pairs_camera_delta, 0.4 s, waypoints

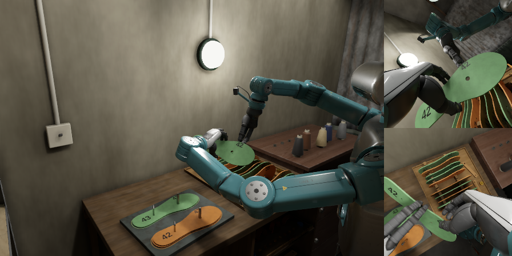R 194 46 1061, -47 84 -28, 31 45 84, 14, tips 15 32 125, 23 62 126, 7 60 125. L 111 77 1068, 36 48 80, -41 85 -32, 64, tips 15 -7 124, 24 -88 125, 7 -85 125. Base. Camera 614, 0 -95 -30

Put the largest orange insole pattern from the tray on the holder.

R: position x=+21 y=-12 z=+38 rotation rx=+9.5 ry=-8.8 rz=-4.7 grip=-2 thumb thumb_x=+0 thumb_y=+2 thumb_z=+0 index index_x=+1 index_y=-1 index_z=-1 middle middle_x=+0 middle_y=+0 middle_z=+0 | L: position x=-41 y=+31 z=-17 rotation rx=-9.9 ry=-13.0 rz=-5.8 grip=-15 thumb thumb_x=+1 thumb_y=-16 thumb_z=-1 index index_x=-1 index_y=+9 index_z=+0 middle middle_x=+0 middle_y=+8 middle_z=-1 | base forward=+0 left=+0 turn_left=+0.0
